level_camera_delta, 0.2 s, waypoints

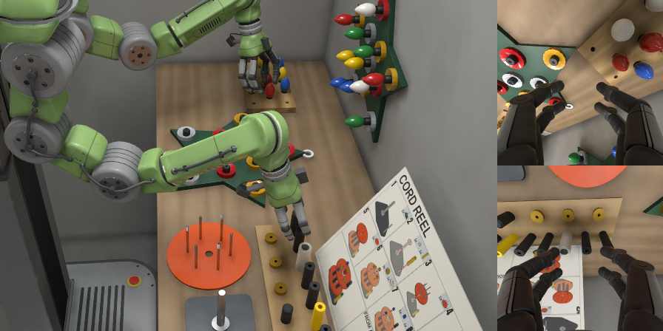R 150 907 833, 34 94 4, -12 0 99, 61, tips 18 -38 147, 18 38 147, -18 38 147, -18 -38 146. L 92 918 1345, 26 94 -22, 62 1 79, 48, tips 18 32 146, 18 -32 146, -18 -32 147, -18 32 147. Base. Camera 1879, 4 67 74, 100 -6 0

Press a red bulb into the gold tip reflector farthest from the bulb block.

R500500500500500500501t500500500i500500500m500500500r500500500 L523506549501500499499t500500500i500500501m500500500r500500500 B500500500
